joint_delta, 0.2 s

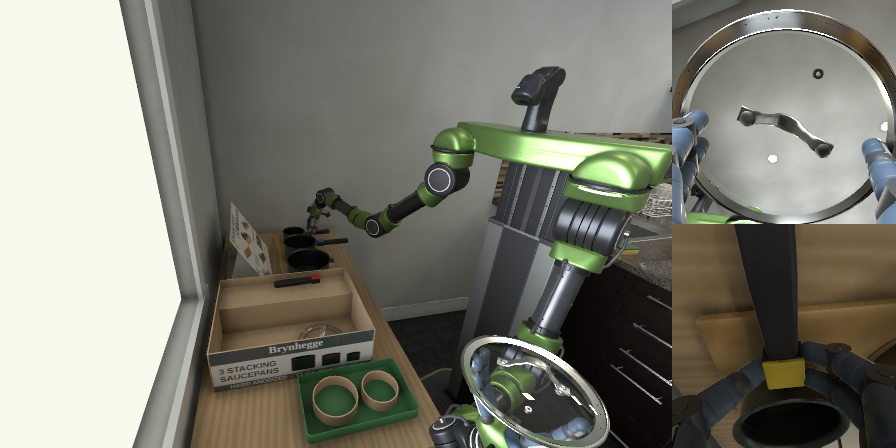R joints 73 39 65 -3 -63 -145, 324 -872 61, 33 -1 -95, 17 98 5, 24, tips 0 -20 144, 12 20 146, -12 20 146. L joints 10 11 87 -140 -84 86, 513 369 365, 0 0 100, -17 99 0, 122, tips 0 72 147, 12 -67 149, -12 -68 149. Torso joints 557. Base. Camera 923 515 768, -44 -80 -40, -88 47 3

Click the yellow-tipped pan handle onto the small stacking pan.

R499498487498512502485t500525490i500477489m500477490 L499501502499501498504t500527484i500477489m500477489 B500500500
